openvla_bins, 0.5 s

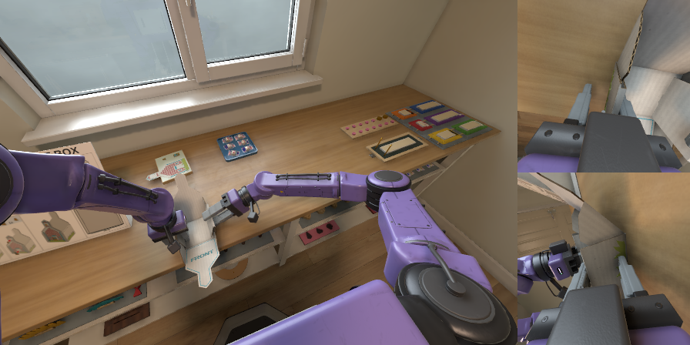R -157 152 633, -85 53 2, 33 50 80, 49. L -260 217 621, -1 66 75, 92 -29 27, 41. Base. Head -19 49. Camera 622, 0 -66 -75

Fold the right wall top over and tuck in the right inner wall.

128 125 125 129 130 127 123 128 128 128 128 128 128 113 128 128 128 128 128
